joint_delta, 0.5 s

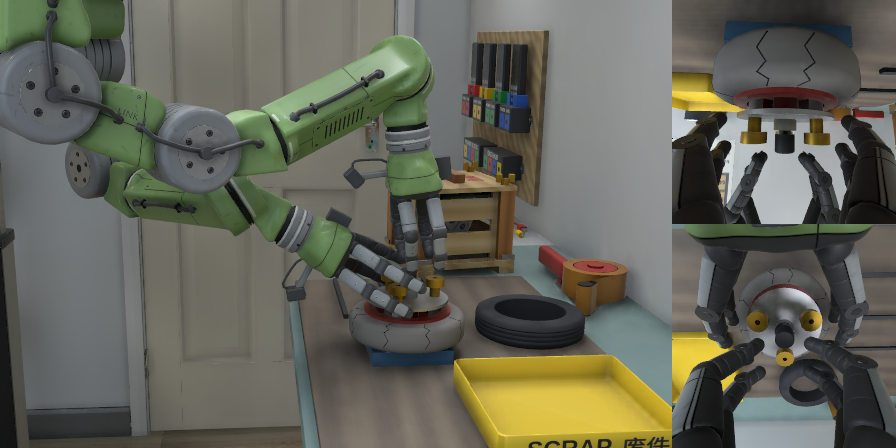R joints -26 -5 60 57 128 132 67, 512 -6 149, 13 0 -99, 1 100 0, 44, tips 18 -29 147, 18 31 147, -18 31 147, -18 -31 147. L joints -48 -31 36 89 -34 -66 -9, 484 -6 113, 88 0 -47, 0 100 0, 126, tips 18 72 147, 18 -72 146, -18 -72 146, -18 72 147. Torso joints 807. Base. Camera 275 -1089 442, 11 97 -22, 99 -11 1

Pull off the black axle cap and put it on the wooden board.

R501504470507522468522480t500512500i500491500m500491500r500509500 L523536472453474551504499t500500500i500500501m500500501r500501500 B500500500
